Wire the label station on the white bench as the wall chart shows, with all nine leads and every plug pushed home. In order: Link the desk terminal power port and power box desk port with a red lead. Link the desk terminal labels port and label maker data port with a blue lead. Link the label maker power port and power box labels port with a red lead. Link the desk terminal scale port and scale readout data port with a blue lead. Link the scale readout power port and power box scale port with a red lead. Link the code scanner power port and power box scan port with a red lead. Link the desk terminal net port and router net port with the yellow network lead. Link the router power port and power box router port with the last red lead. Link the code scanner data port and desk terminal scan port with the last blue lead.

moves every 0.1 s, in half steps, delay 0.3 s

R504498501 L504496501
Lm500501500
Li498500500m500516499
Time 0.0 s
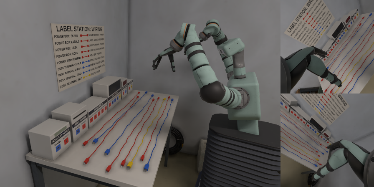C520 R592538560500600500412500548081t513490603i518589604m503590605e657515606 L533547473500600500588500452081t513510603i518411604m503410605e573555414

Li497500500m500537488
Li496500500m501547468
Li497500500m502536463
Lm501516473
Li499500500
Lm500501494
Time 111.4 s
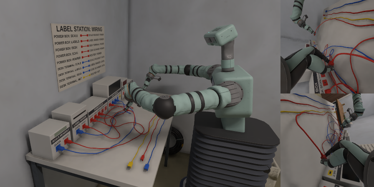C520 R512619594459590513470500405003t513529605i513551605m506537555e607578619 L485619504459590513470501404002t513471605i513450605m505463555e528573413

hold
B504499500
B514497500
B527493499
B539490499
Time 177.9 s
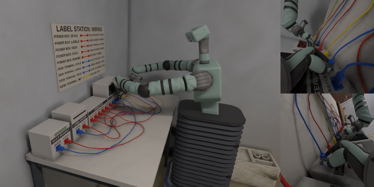C520 R479631627463593505482499402003t517529604i513551605m505537553e567577657 L465631583467593515462501408002t516470604i513448605m506463553e512585499

R502500498t500499500i500501500 L502500498t500501500i500499500
R502500498t500499500 L502500498t500501500
R502496498t500499500i499502500 L503498496t500501500i499498500
R509480496t500498500i500502500e501484504 L509480496t500502500i500498500
R518458493t499495500i500504500m500500501 L516458493t499506500i500496500m500500501
R530436489t497494500i500504500m500500503 L530438489t498507500i500496499m500501505
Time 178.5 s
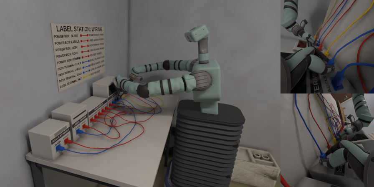C520 R479632627463593506481499402007t518526604i513553605m505537553e568576658 L465632583467593514463501407006t517472604i513445606m506463553e511585497

R544428484t496496501m500500505 L546428484t497505500i500498499m500501506e490458466
R552424481500498500500m500500505 L554424482m500501506
R557424480m500500505 L557424480t498501500m499500504
R557428480t499500500m500500502 L554426482m499499503
R552432481m500500502e534456516 L552434483
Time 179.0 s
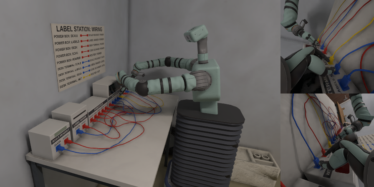C520 R486618625463593506481499402015t514521604i513558606m505537556e576565665 L472618581466593514463501407014t515479604i513441605m506464558e509575488

R541446487m500500502e523462508 L541448485
R528464491e513480505 L529462489
R513480494 L515480495
R505492497m500500501
hold
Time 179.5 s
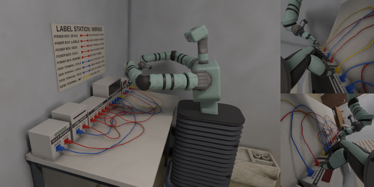C520 R499601621463593506482499402015t513520605i513558606m505537561e585554670 L485601577466593514463501407015t513479604i513441605m505463562e510565480

L502496498
hold
hold
hold
hold
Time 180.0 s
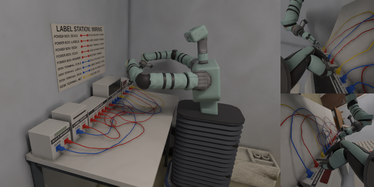C520 R500600621463593506482499402015t513520605i513558606m505537562e585554670 L486600576467593514463501407015t513479604i513441605m505463562e510565480

hold
hold
hold
hold
hold
